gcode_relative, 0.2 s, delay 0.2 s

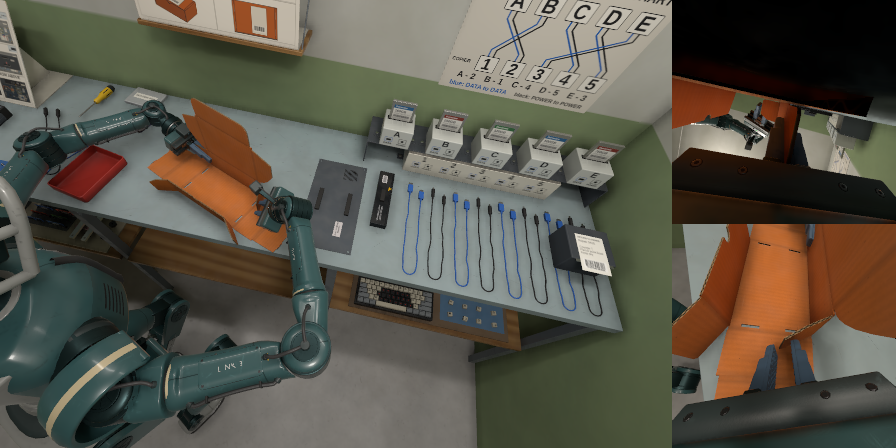R 513 -84 38, 7 70 -71, 91 24 33, 20. L 554 170 35, 5 -95 -31, 100 5 0, 3. Base. Camera 210 -493 779, 46 25 -86, 59 -81 8

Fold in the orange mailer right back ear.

T1 G91 G1 X-0.4 Y13.6 Z-0.1 A-7.7 B-8.2 C6.1 S20.2
T2 G91 G1 X0.0 Y0.0 Z0.0 A0.0 B0.0 C0.0 S0.5
